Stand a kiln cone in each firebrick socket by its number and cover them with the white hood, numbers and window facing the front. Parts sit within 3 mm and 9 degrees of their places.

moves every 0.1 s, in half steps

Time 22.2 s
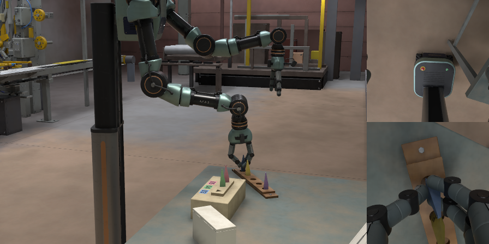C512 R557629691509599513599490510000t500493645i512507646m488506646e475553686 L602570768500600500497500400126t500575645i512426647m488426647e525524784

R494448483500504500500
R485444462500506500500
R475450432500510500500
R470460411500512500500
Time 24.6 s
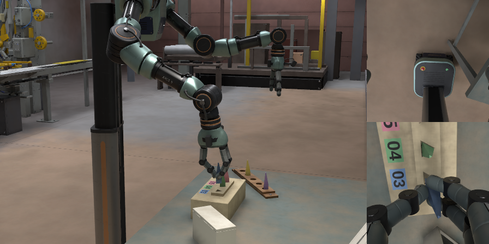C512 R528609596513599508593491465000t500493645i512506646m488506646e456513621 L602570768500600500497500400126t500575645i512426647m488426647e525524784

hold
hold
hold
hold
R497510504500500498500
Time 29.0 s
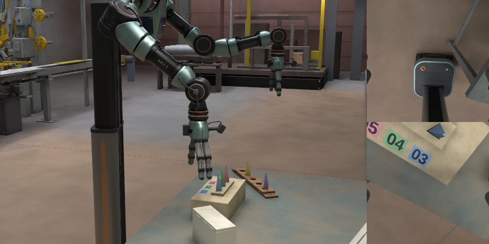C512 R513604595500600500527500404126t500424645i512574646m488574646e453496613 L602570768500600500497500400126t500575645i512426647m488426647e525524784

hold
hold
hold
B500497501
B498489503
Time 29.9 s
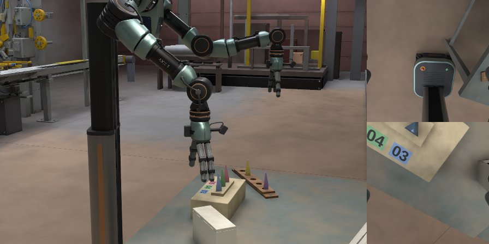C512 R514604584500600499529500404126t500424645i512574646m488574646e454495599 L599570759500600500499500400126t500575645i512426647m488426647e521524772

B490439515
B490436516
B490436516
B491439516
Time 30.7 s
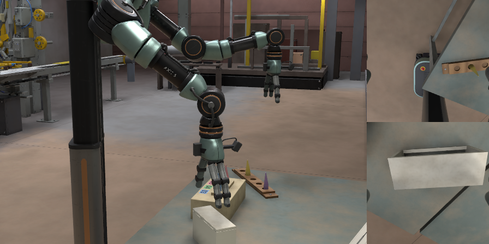C512 R520605541500600500537501407126t500424645i512574646m488574646e459495553 L590570722500600501508501400126t500575645i512426647m488426647e512524731

B498486504
hold
hold
hold
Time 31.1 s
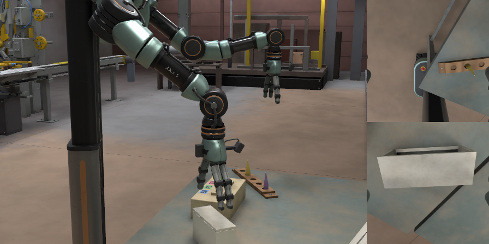C512 R521604539500600500538500407126t500424645i512574646m488574646e460495549 L590570721500600500508500400126t500575645i512426647m488426647e511524728

hold
hold
hold
hold
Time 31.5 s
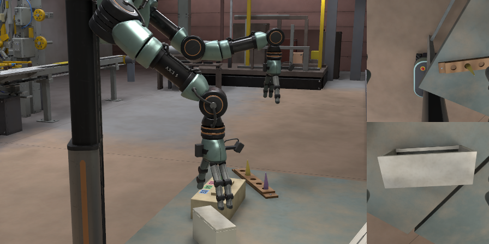C512 R521604538500600500538500407126t500424645i512574646m488574646e460496550 L590570720500600500508500400126t500575645i512426647m488426647e511524727

hold
hold
hold
hold
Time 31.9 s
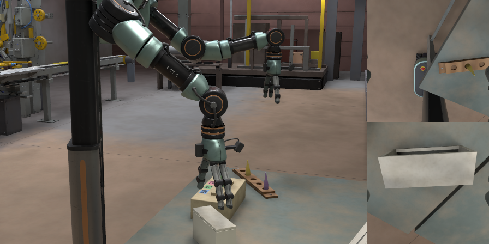C512 R521604539500600500538500407126t500424645i512574646m488574646e460495550 L590570720500600500508500400126t500575645i512426647m488426647e511524727

Rt500495498i500505498m500505498
Rt500486491i500515492m500515492
Rt500478485i500523486m500523486
Rt500478483i500523485m500523485
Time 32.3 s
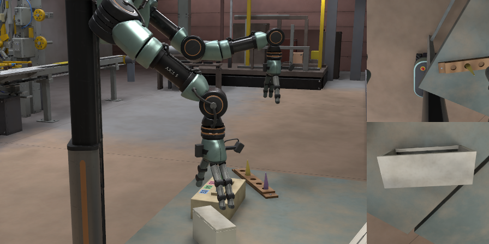C512 R521604538500600500538500407126t500412638i512586640m488586640e460496550 L590570720500600500508500400126t500575645i512426647m488426647e511524727

Ri500516488m500516488
Rt500493493
hold
hold
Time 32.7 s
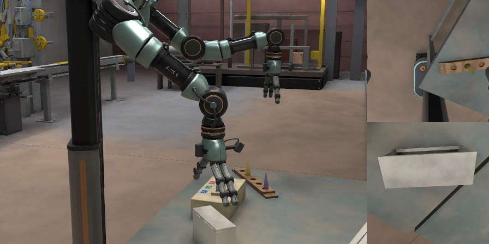C512 R521604539500600500538500407126t500398626i512601630m488601630e460495550 L590570720500600500508500400126t500575645i512426647m488426647e511524727

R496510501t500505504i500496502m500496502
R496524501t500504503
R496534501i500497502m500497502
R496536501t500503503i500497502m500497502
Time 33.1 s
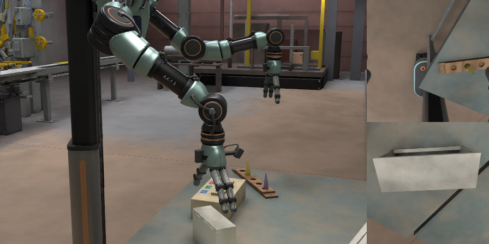C512 R521609538500600500538500407126t500402629i512596633m488596633e457504553 L590570720500600500508500400126t500575645i512426647m488426647e511524727

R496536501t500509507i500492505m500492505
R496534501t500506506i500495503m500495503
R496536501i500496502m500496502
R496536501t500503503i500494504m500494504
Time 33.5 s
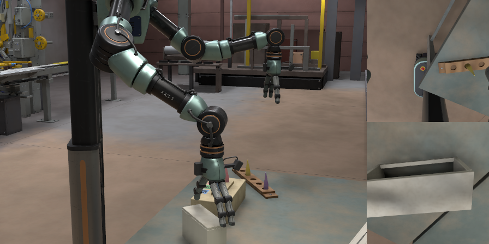C512 R520617538500600500538501407126t500408635i512590636m488590636e457515558 L590570720500600500508500400126t500575645i512426647m488426647e511524727

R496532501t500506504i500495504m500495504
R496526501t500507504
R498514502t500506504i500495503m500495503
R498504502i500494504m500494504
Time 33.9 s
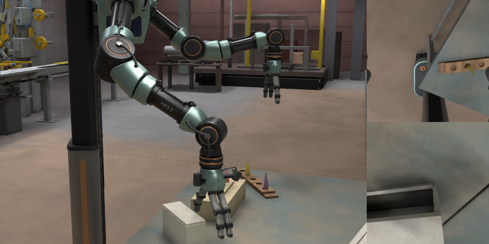C512 R520623538500600500538500407126t500415639i512585640m488585640e458521562 L590570720500600500508500400126t500575645i512426647m488426647e511524727

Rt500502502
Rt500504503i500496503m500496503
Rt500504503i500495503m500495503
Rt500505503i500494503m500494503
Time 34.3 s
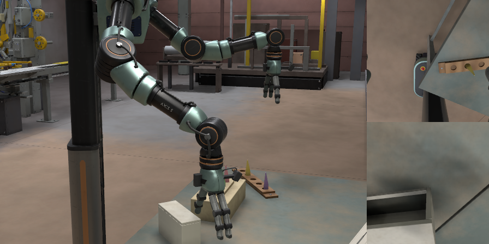C512 R520623538500600500538500407126t500418642i512580644m488580644e458521562 L590570720500600500508500400126t500575645i512426647m488426647e511524727

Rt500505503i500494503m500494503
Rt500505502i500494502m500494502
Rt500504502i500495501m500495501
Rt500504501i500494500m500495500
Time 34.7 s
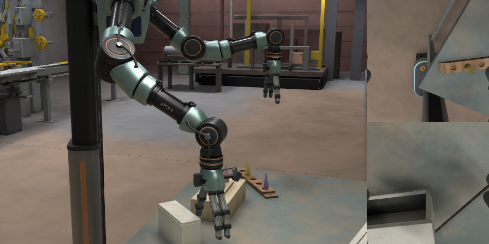C512 R520623538500600500538500407126t500425645i512570647m488571647e458521562 L590570720500600500508500400126t500575645i512426647m488426647e511524727

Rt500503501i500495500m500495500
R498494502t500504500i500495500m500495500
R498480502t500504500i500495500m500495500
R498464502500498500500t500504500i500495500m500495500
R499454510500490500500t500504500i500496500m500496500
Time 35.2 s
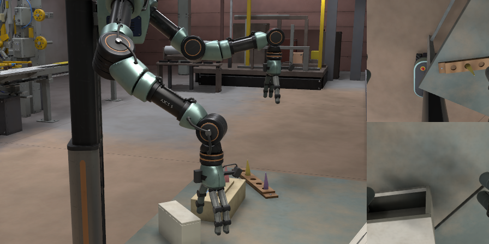C512 R520620538500600500538500408117t500430646i512564647m488564647e457518560 L590570720500600500508500400126t500575645i512426647m488426647e511524727

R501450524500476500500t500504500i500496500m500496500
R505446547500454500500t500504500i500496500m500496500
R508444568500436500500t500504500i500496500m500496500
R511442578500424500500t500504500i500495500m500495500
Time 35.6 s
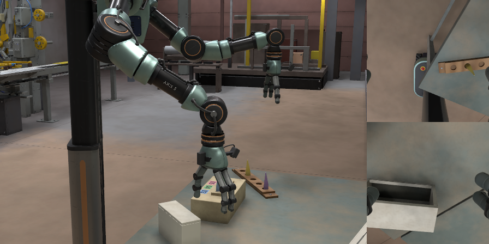C512 R522609547500600499565500424107t500435646i512559647m488559647e456506554 L590570720500600500508500400126t500575645i512426647m488426647e511524727

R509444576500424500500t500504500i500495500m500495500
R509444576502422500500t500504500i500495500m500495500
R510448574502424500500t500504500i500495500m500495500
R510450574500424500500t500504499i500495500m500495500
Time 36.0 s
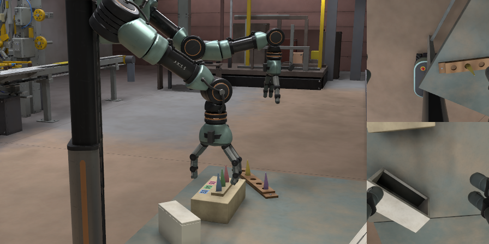C512 R525599562500600500595499469096t500440646i512553647m488554647e461494549 L590570720500600500508500400126t500575645i512426647m488426647e511524727

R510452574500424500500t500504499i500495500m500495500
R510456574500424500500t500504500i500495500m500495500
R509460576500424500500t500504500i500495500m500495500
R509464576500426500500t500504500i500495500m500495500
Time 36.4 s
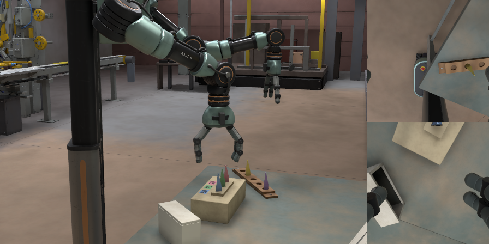C512 R527590578501600499597499525086t500445646i512548647m488548647e461496550 L590570720500600500508500400126t500575645i512426647m488426647e511524727

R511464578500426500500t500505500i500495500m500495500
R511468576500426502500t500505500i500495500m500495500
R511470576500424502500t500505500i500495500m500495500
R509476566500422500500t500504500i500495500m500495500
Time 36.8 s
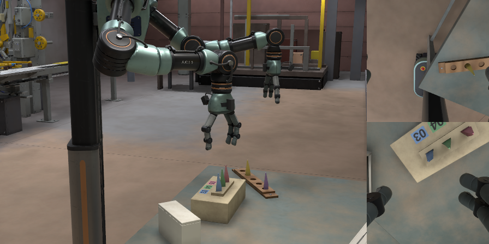C512 R530583594500600500570500571075t500451646i512542647m488542647e458519561 L590570720500600500508500400126t500575645i512426647m488426647e511524727

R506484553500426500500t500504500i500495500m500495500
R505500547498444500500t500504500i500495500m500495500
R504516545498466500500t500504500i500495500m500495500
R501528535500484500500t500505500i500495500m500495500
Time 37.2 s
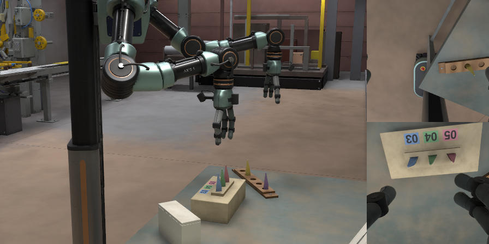C512 R532583604500600500536500593065t500455645i512537647m488537647e458536577 L590570720500600500508500400126t500575645i512426647m488426647e511524727

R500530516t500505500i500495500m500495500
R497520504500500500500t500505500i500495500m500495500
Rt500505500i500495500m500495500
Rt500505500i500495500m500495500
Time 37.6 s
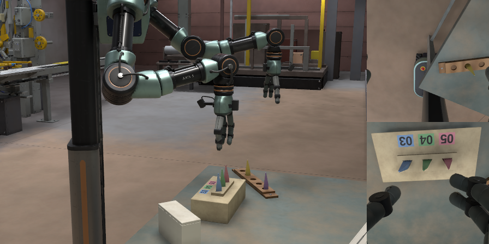C512 R533588606500600500534500594053t500461645i512531647m488532647e457540582 L590570720500600500508500400126t500575645i512426647m488426647e511524727

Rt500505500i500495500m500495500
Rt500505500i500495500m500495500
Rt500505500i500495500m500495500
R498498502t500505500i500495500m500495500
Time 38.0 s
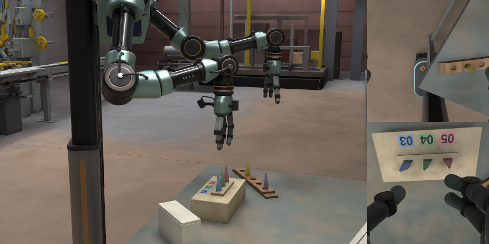C512 R532588606500600500534500594042t500467646i512526647m488526647e457540582 L590570720500600500508500400126t500575645i512426647m488426647e511524727

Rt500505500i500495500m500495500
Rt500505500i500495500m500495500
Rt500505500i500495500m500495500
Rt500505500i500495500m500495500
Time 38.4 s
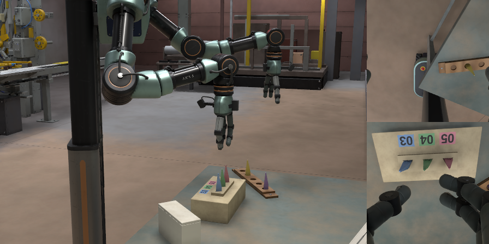C512 R533588606500600500534500594030t500473646i512520647m488520647e457540582 L590570720500600500508500400126t500575645i512426647m488426647e511524727

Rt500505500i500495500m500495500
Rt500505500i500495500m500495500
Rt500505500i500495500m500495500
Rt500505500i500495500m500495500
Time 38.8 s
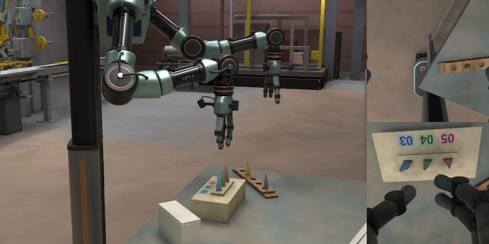C512 R533588606500600500534500594019t500479646i512514647m488515647e457540582 L590570720500600500508500400126t500575645i512426647m488426647e511524727

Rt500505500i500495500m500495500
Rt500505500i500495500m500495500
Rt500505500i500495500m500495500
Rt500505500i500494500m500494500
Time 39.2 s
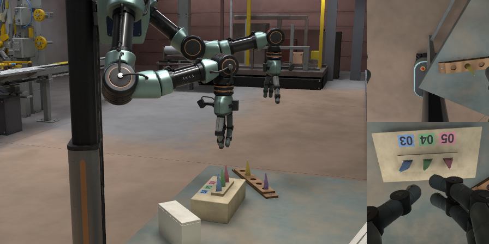C512 R533588606500600500534500594007t500485646i512509647m488509647e457540582 L590570720500600500508500400126t500575645i512426647m488426647e511524727

Rt500505500m500495500
R496498497t500496500i500509500m500509500
R494496485t500486500i500519500m500519500
R492494469t500478500i500527500m500527500
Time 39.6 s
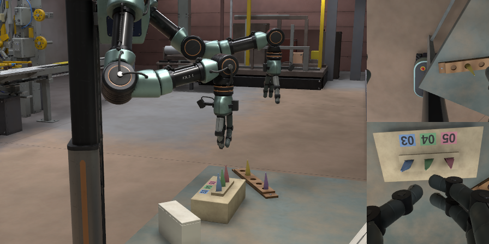C512 R532588605500600500534500594013t500483646i512513647m488513647e457538580 L590570720500600500508500400126t500575645i512426647m488426647e511524727

R489490452t500474500i500528500m500529500
R486490439t500473500i500529500m500529500
R486490439t500472499i500529499m500529499
R488490444t500471499i500529499m500528499
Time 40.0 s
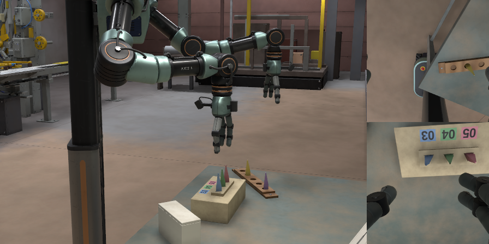C512 R530586593500600500534500594079t500451646i512547648m488547648e457521562 L590570720500600500508500400126t500575645i512426647m488426647e511524727

R490490458t500475500i500525500m500525500
R494492473t500474494i500527494m500527494
R495496489t500475489i500528487m500528487
Rt500473482i500530482m500530482
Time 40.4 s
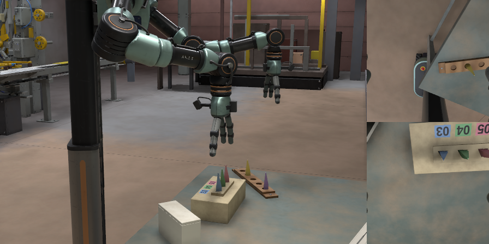C512 R529585586500600500534500594126t500419641i512580643m488580643e459506554 L590570720500600500508500400126t500575645i512426647m488426647e511524727

Rt500479485i500523486
Rt500486488m500513491
Rt500495495
hold
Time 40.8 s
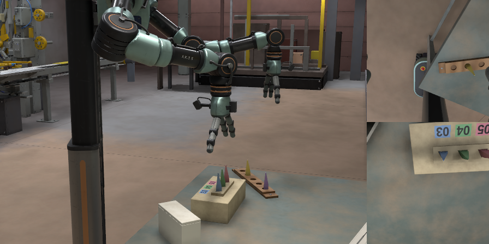C512 R529585586500600500534500594126t500398626i512603629m488600630e459506554 L590570720500600500508500400126t500575645i512426647m488426647e511524727

R496498499
hold
hold
hold
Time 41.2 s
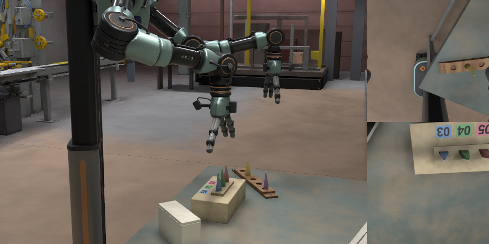C512 R529586586500600500534500594126t500398626i512603629m488600630e459506553 L590570720500600500508500400126t500575645i512426647m488426647e511524727

B499502498
B496512488
B492526475
B489537465
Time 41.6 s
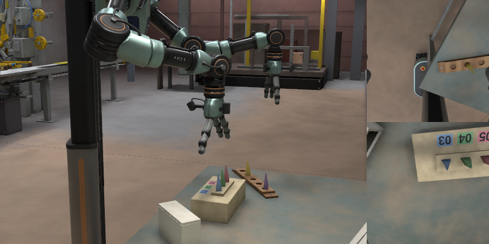C512 R522586587500600501538500592126t500398626i512603629m488600630e453506557 L589571718500600501503501400126t500575645i512426647m488426647e510524729

B488538464
B491528473
hold
hold
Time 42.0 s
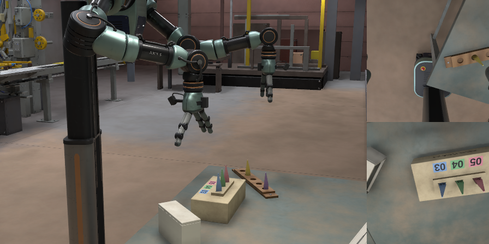C512 R510584596501600499544501590126t500398626i512603629m488600630e438506568 L585570723500600499497499400126t500575645i512426647m488426647e509523735

hold
hold
hold
hold
